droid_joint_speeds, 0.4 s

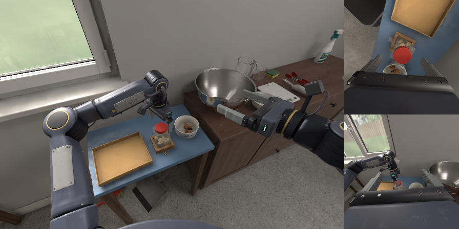R joints -14 -26 -15 126 60 36 91, 389 -168 427, 74 66 -16, 65 -75 -8, 110. L joints 15 65 75 77 106 -97 -168, 533 62 173, 3 -1 -100, 71 70 2, 110. Torso joints 450. Base. Camera 54 0 706, 71 1 -71, 2 -100 0

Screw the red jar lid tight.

[0.00, 0.00, 0.00, -0.01, 0.00, 0.00, 0.01, 0.00, 0.30, -0.37, 0.31, 0.63, -0.04, 0.24, 0.31, 0.00, -0.002, 0.000, 0.000, 0.000]
